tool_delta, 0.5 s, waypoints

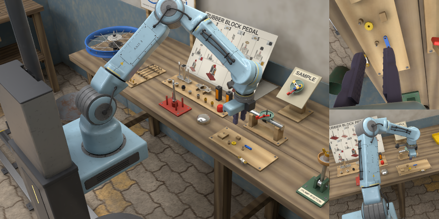R 219 847 1145, -2 100 8, 83 -2 55, 24. Camera 1768, -4 57 82, 100 7 0

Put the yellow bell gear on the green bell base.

R499476583504492477500
